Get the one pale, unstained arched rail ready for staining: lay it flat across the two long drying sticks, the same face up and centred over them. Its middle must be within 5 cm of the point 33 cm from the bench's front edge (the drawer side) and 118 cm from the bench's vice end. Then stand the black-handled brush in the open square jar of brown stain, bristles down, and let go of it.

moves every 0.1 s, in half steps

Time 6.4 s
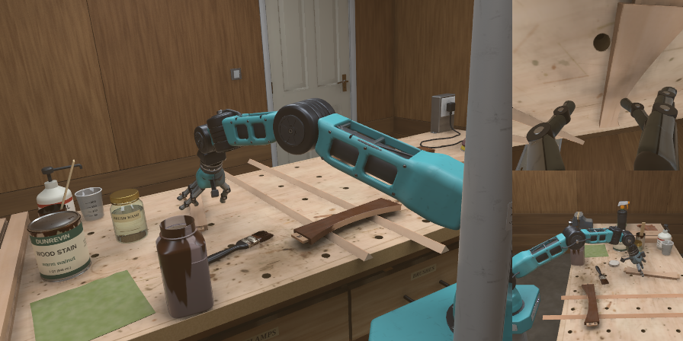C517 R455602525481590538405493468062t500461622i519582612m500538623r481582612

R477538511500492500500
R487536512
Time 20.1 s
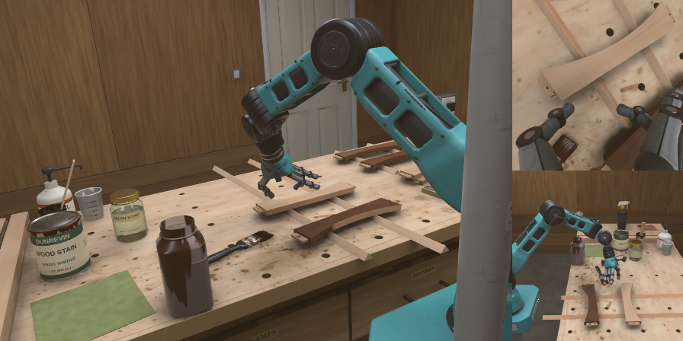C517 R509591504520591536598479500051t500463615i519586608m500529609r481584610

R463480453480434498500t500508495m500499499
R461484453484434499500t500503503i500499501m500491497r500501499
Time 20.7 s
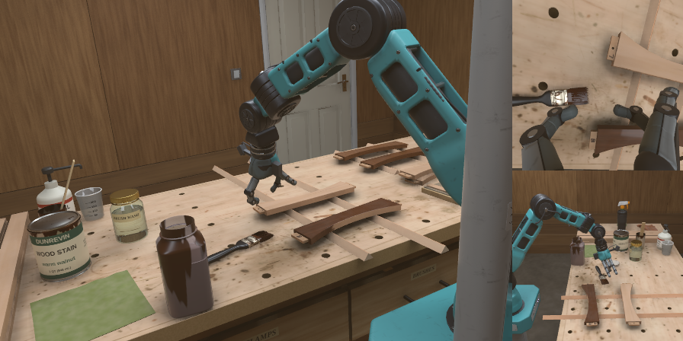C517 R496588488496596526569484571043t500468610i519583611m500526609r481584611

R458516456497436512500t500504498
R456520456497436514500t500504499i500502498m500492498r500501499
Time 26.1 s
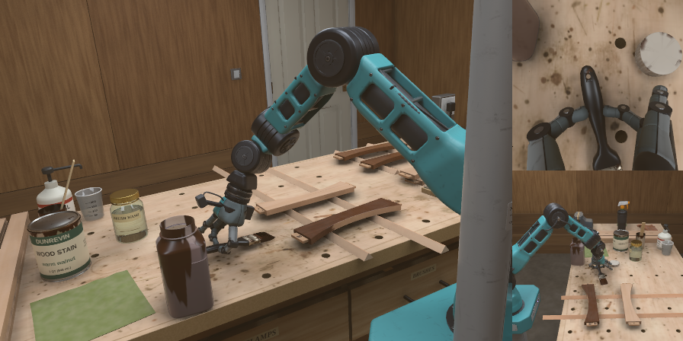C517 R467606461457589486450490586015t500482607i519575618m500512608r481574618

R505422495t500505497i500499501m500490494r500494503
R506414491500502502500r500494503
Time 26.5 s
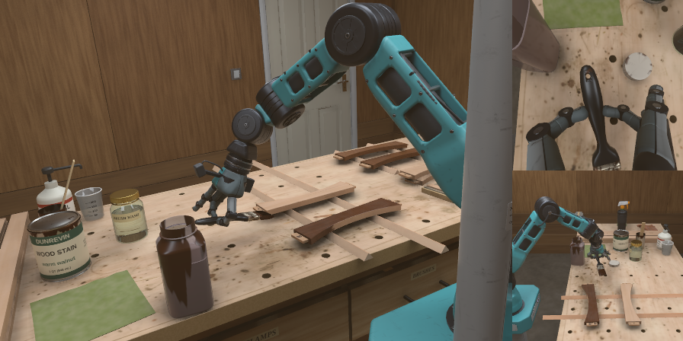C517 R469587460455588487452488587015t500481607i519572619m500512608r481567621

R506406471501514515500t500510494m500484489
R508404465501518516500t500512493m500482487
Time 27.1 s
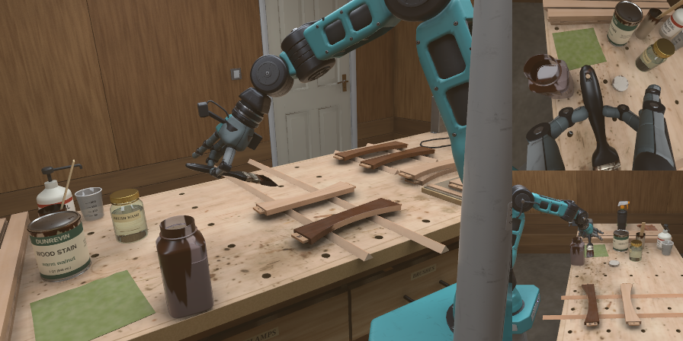C517 R471555448436577499475480595015t500482607i519570620m500511608r481565622

R507404459500520518500
R505402460500520520500
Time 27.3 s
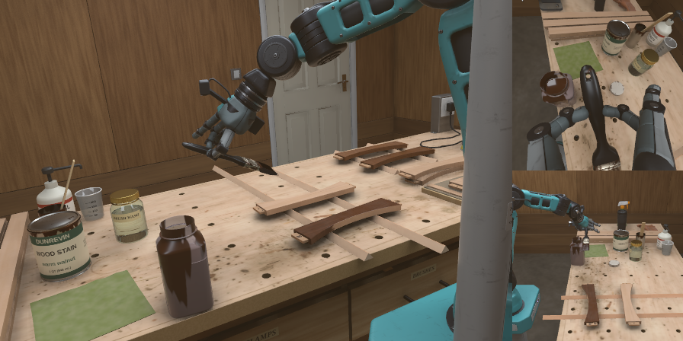C517 R472544444431572504483478596014t500482607i519570620m500512609r481566622

R498412461499520524500
R490428461496518528500t500517489m500475479r500501499
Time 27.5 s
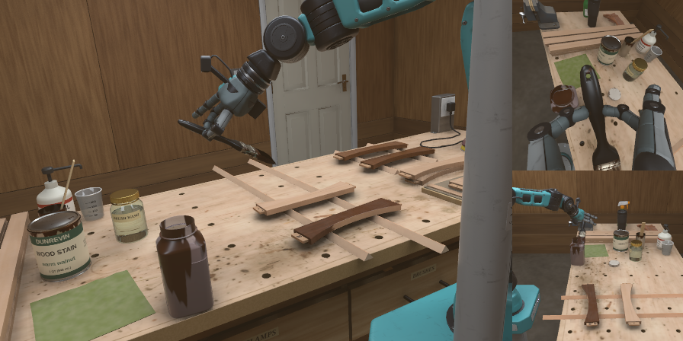C517 R471534439425566510493478597014t500482607i519570620m500512610r481566622

R476448460491516533500
R461470461488516538500
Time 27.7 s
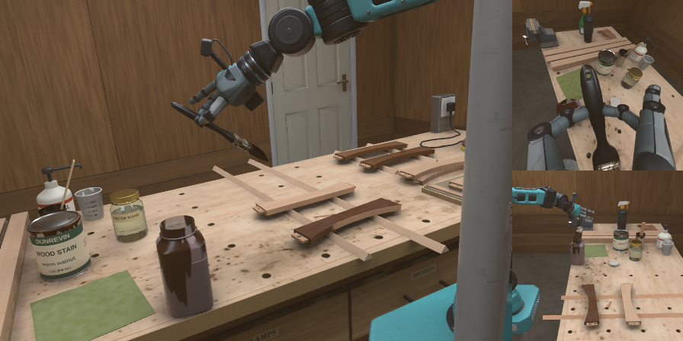C517 R469528435419557513502481598014t500482607i519570620m500512609r481566622

R449486460484514544500t500516491m500476482r500499500
R445496459484514548500t500512494i500503498m500481487r500497501
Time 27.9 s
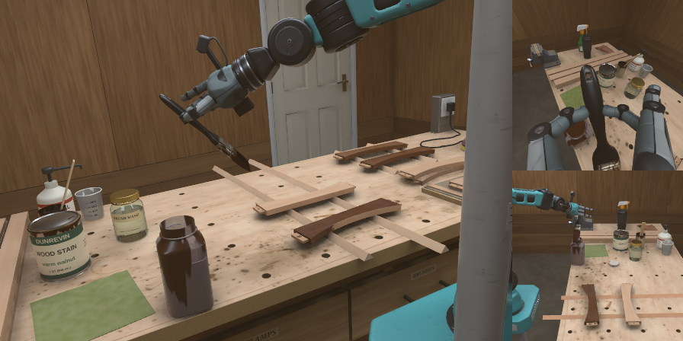C517 R463526431411543514510487599014t500482607i519570620m500512610r481566621

R447500462484512548500t500509496m500485491
R452502467487510542500
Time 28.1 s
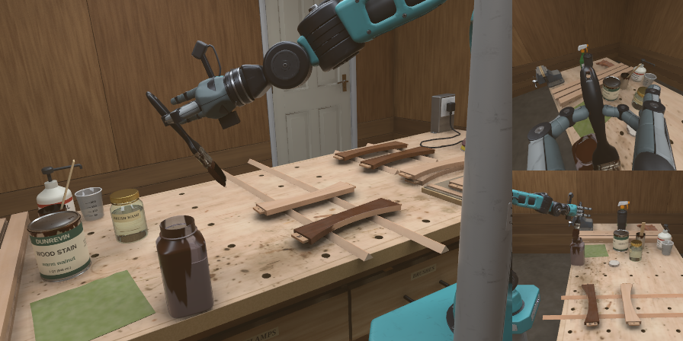C517 R457526427405528517516496599014t500482608i519570621m500511610r481564622

R462500475489508532500t500508496i500504498m500486492r500500501
R473500482493506523500r500501500
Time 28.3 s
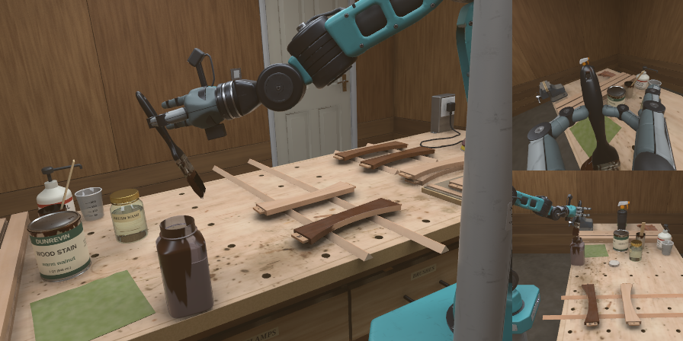C517 R453526424403517519519502598015t500482608i519570620m500511610r481564622

R486500491496504511500
hold
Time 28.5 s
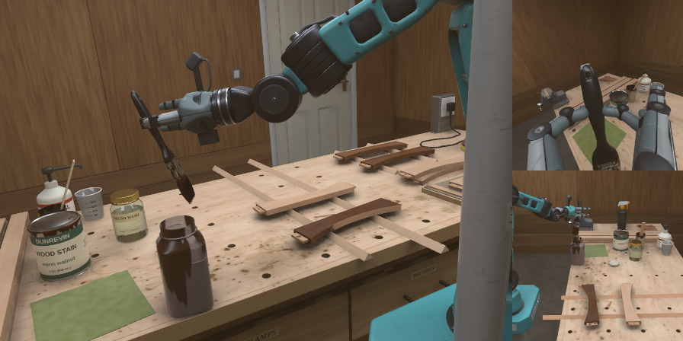C517 R451526422403512520521505598015t500482608i519573619m500511610r481565622

R500498500500500502500
hold
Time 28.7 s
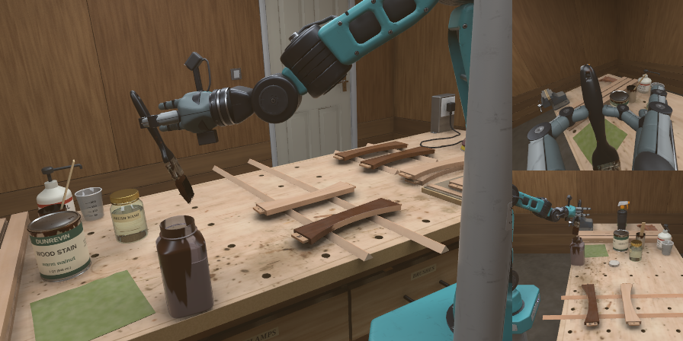C517 R451525422403512520521506598015t500482608i519574618m500511610r481565622

hold
R500500500501500506500
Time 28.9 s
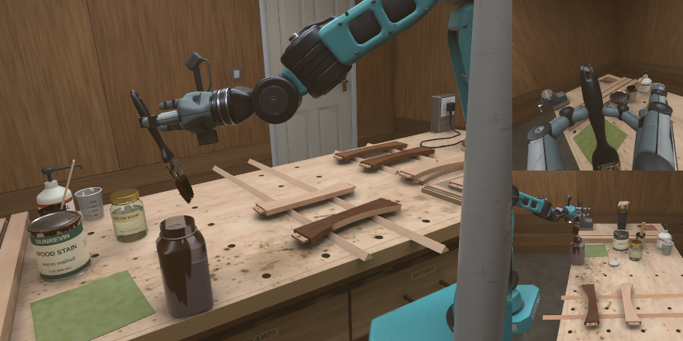C517 R451525422403511520521506598015t500482608i519574618m500511610r481565622

R502502500499500514500
R504504501497500524500
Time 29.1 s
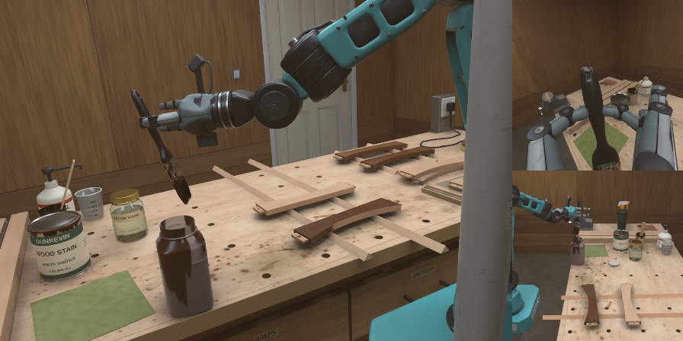C517 R451525422402506520520507598015t500482608i519574618m500511610r481565622

R504506501497502532500
R504514501496502526500
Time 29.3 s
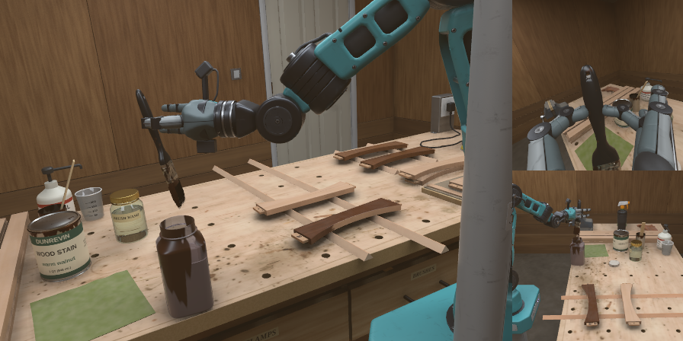C517 R452526423402495520520510597015t500482608i519574618m500511610r481565622

R504522499498500518500
R504532499
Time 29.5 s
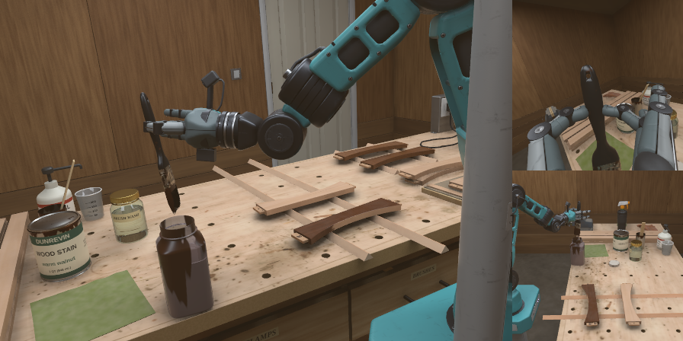C517 R452528422403488520519513597015t500482608i519574618m500511610r481565622

R504542499
R506552499
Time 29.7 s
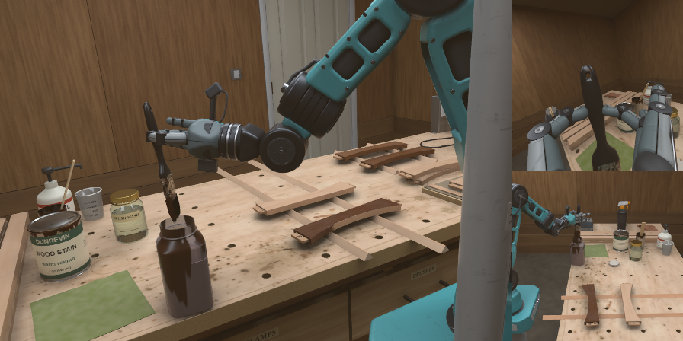C517 R453532422403487520519513597015t500482608i519574618m500511610r481565622

R506562499
R506570499
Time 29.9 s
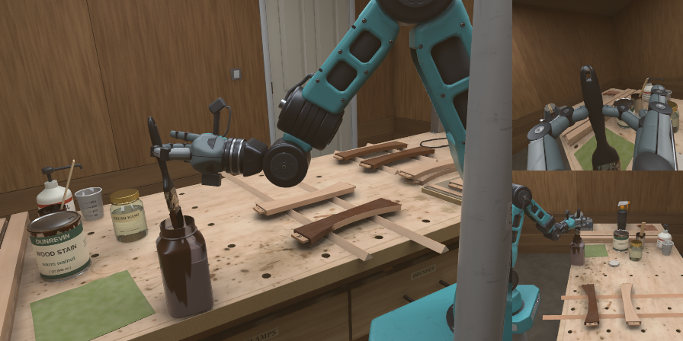C517 R453539422403488520519513597015t500482608i519574618m500511610r481565622

R508578500500502500500
R508582500
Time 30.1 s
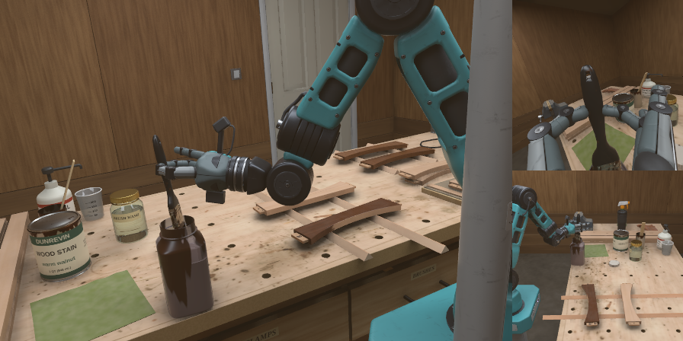C517 R454547422403488521519513597015t500482608i519574618m500511610r481565622

R509580498
R509572498
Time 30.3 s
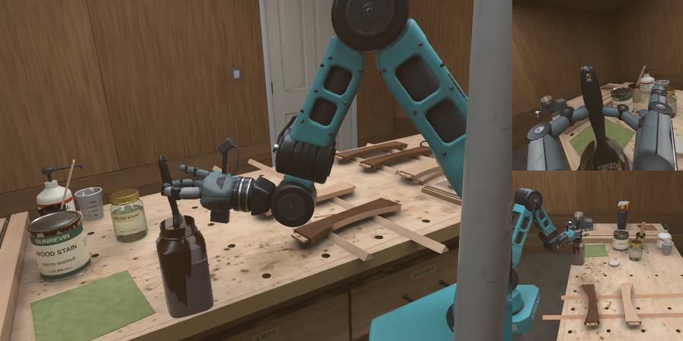C517 R455556422403488521519513597015t500482608i519574618m500511610r481565622

R507560497
R504544499
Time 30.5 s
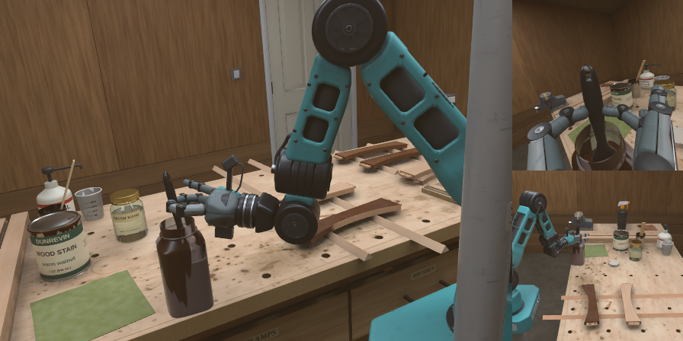C517 R456563422403487521519513597015t500482608i519574618m500511610r481565622

R502530500
R502516500
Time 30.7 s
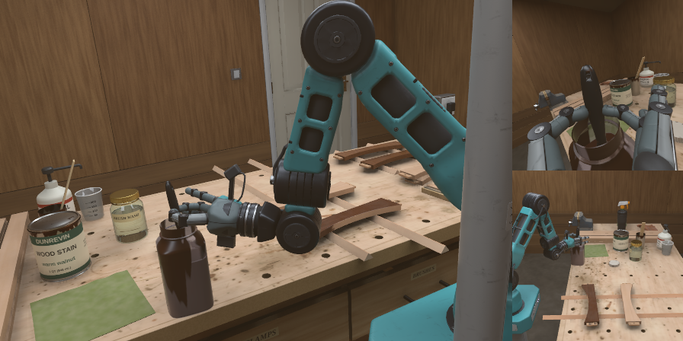C517 R456567422403488521519513597015t500482608i519574618m500511610r481565622

R500508500
R500504500
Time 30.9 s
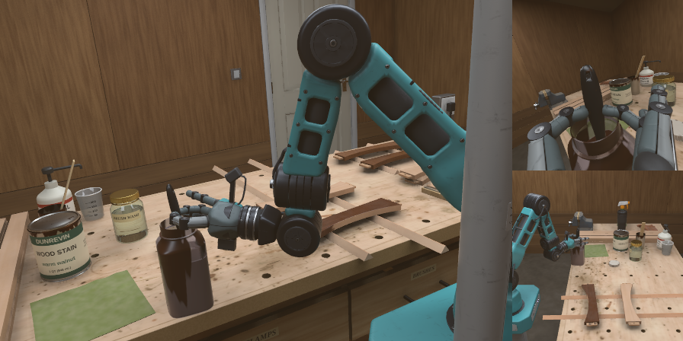C517 R456567421403487521519513597015t500482608i519574618m500511610r481565622

hold
hold
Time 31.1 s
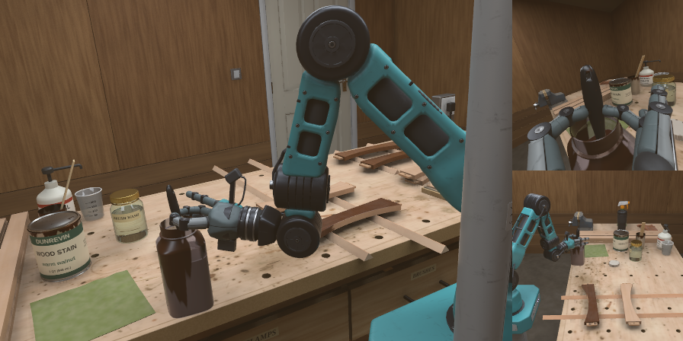C517 R456568422403487521519513597015t500482608i519574618m500511610r481565622

R500498500t500507497m500489494
R500496500t500502499m500496498
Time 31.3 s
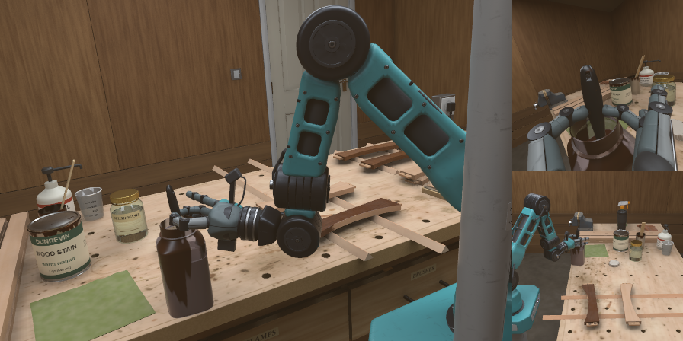C517 R456567422403488521519513597015t500482608i519574618m500511610r481565622

Rt500499500m500500501
Rm500501500
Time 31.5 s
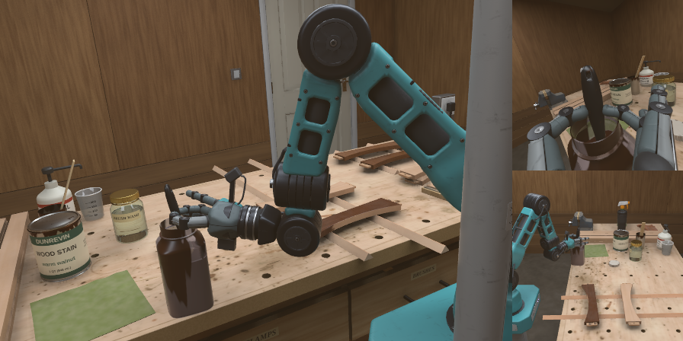C517 R456567422403488521519513597016t500481608i519574618m500512610r481565622

Rt500499500
Rm500501499
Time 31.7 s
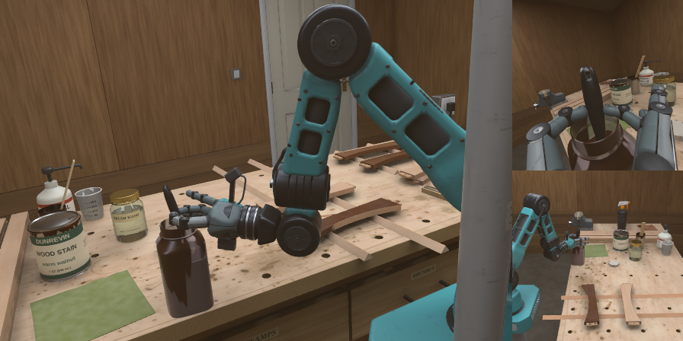C517 R456567422403488521519513597018t500480608i519574618m500513610r481565622

Rt500497499m500503499
R500498500t500493500i500504497m500509499r500507496
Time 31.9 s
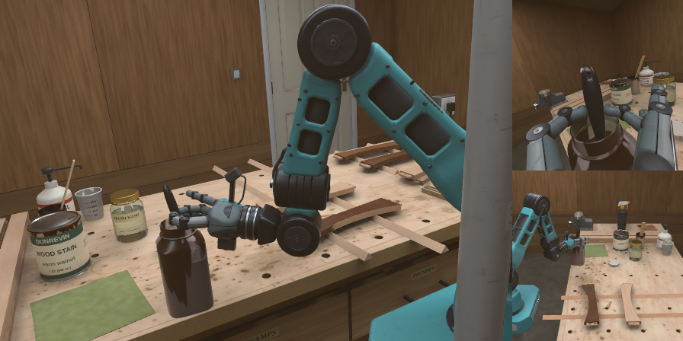C517 R456567422403488521519513597019t500480608i519574618m500514610r481565622

R502494500t500491500i500506495m500512499r500512494
R504488499t500490500i500509493m500512500r500514492
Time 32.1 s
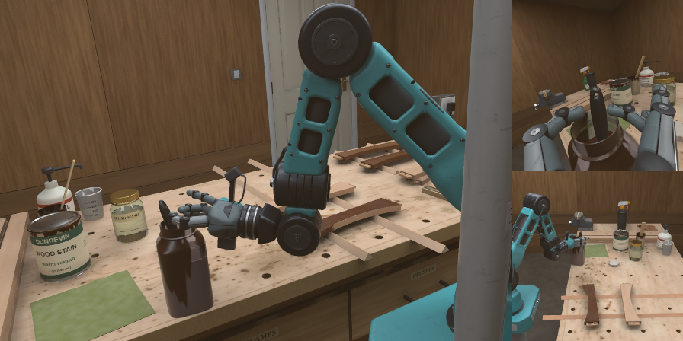C517 R456567422403488521519513597030t500475608i519576617m500520609r481570620

R507472497498500498500t500489503i500509493m500511500r500512492
R511454496499500496500t500489507m500511504
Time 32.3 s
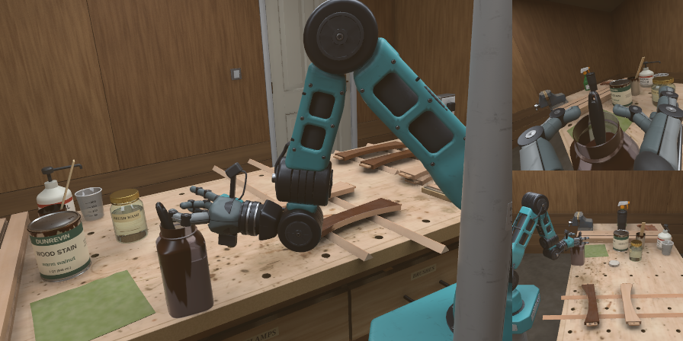C517 R457564421403488521519513597041t500470608i519582612m500526609r481578615

R517434496498500489500t500488511i500504496m500512509r500505496
R520420494496500481500t500489511m500510511
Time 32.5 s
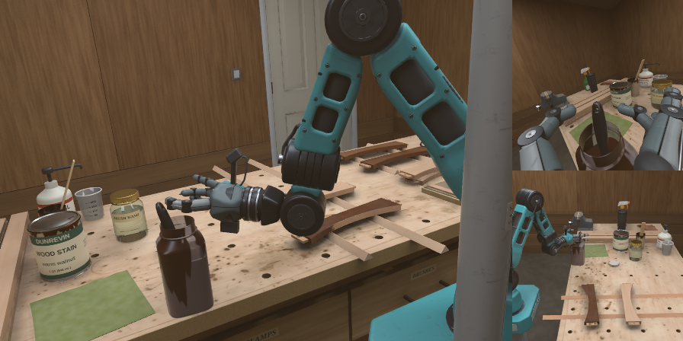C517 R459557421403492521520513597056t500463614i519584610m500534613r481579615

R520418494495498476500t500489508m500509509
R518424494493500474500t500489504m500511506
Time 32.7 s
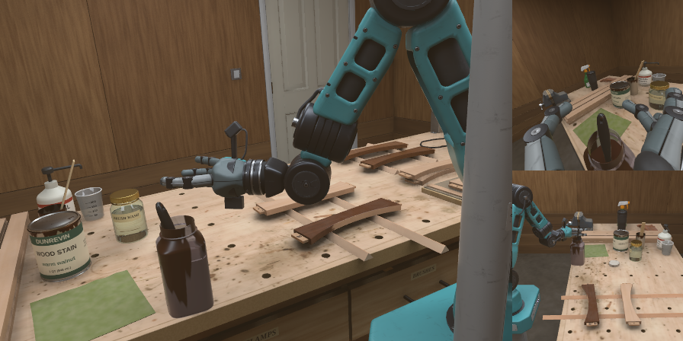C517 R461548420402501521521513597069t500456620i519585609m500540620r481581613

R513444497496500479500t500489502m500512503r500503497
R511466498497500487500t500487500i500500501m500512501r500503497
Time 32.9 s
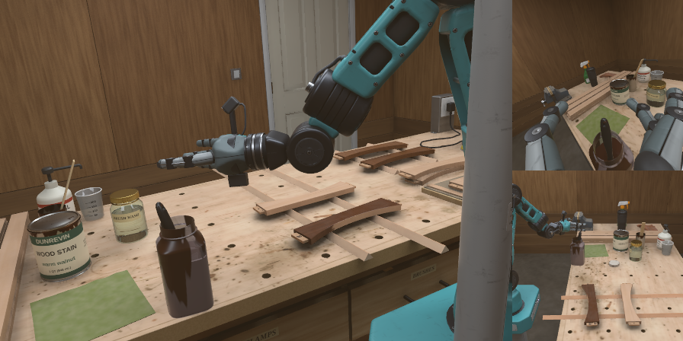C517 R463542420403509521522513597083t500450622i519585608m500548623r481582612

R504486501t500488500m500511500
Rt500492500i500501500m500511500
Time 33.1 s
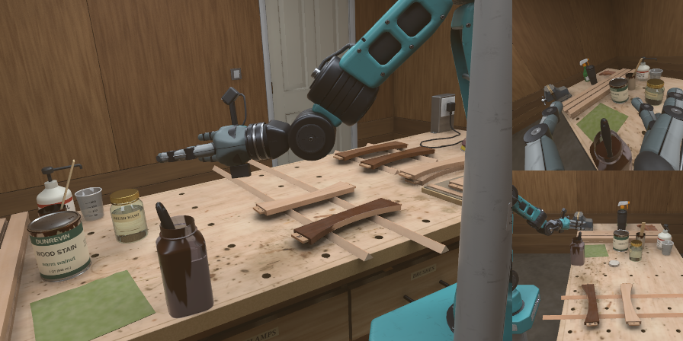C517 R464540420403511521522513597098t500442622i519586608m500555623r481581613

R500500500t500495500m500508500
Rt500497500
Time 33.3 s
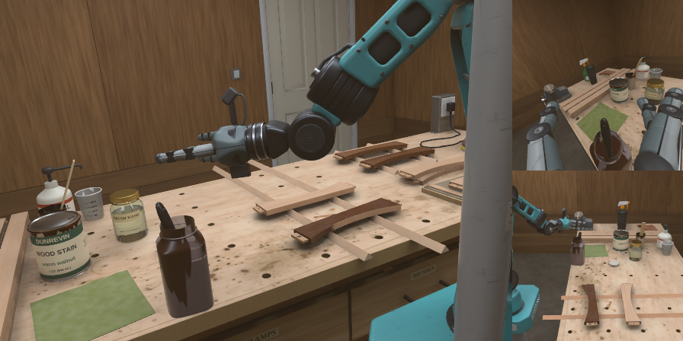C517 R464540420403512521522513597106t500438622i519586609m500562623r481581613

hold
hold
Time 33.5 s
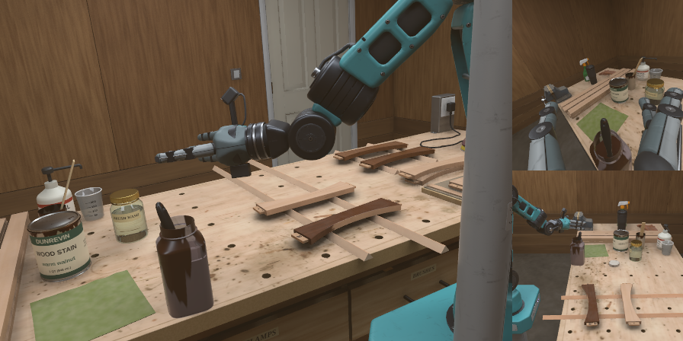C517 R464540420403512521522513597106t500437622i519586609m500563623r481581613

Rt500499500
hold
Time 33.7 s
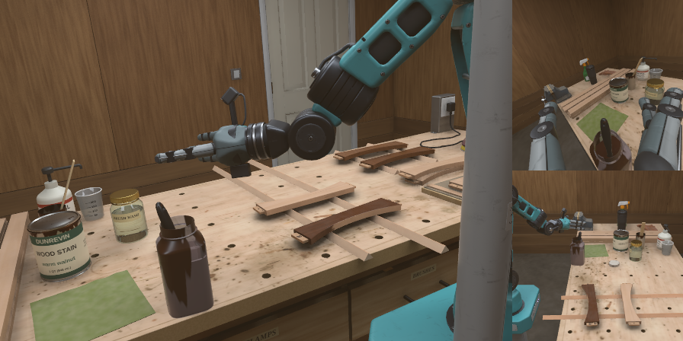C517 R464540420403511521522513597106t500436622i519586609m500563623r481581613

hold
hold
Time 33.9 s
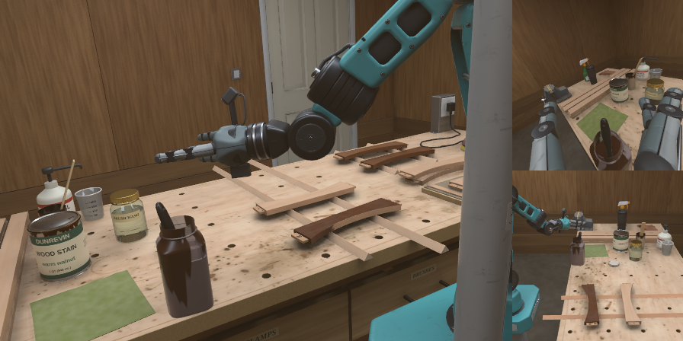C517 R464540420403511521522513597106t500436622i519586609m500563623r481581613

hold
hold
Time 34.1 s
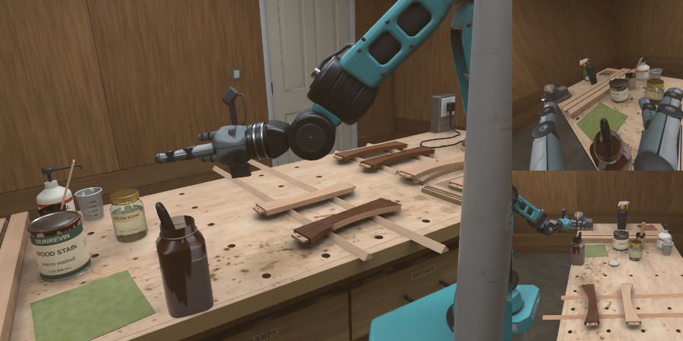C517 R464540420403511521522513597106t500436622i519586609m500563623r481581613

hold
hold
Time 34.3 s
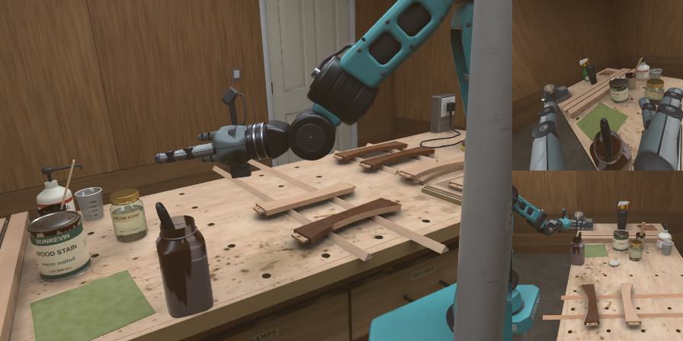C517 R464540420403511521522513597106t500436622i519586609m500563623r481581613

hold
hold
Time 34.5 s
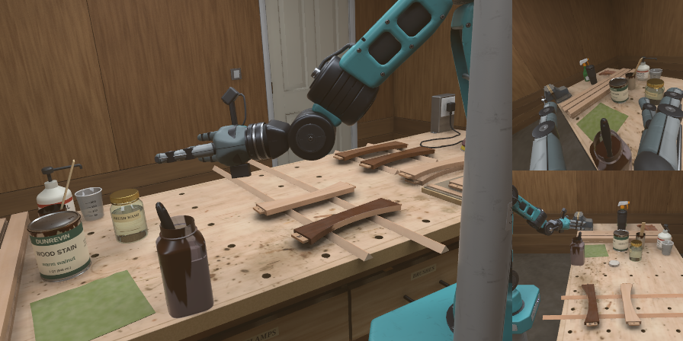C517 R464540420403511521522513597106t500436622i519586609m500563623r481581613

hold
